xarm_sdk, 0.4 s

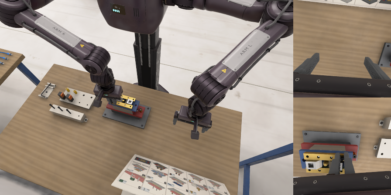R 404 -2 149, 0 -1 -100, 14 -99 1, 9. L 423 362 172, 0 0 -100, 1 -100 0, 110. Base. Camera 709 287 857, -46 -18 -87, -31 95 -3
right.set_servo_cartesian([404.3, -1.9, 148.7, 179.6, 0.2, 8.2])
right.set_gripper_position(67)
left.set_servo_cartesian([423.1, 361.6, 172.0, 179.9, 0.1, 0.3])
left.set_gripper_position(850)
base.move(0.0, 0.0, 0.0)

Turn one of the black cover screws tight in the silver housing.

right.set_servo_cartesian([402.9, -6.5, 149.0, 179.7, -0.1, -41.2])
right.set_gripper_position(0)
left.set_servo_cartesian([423.0, 361.6, 172.0, 180.0, 0.1, 0.3])
base.move(0.1, 0.0, 0.0)
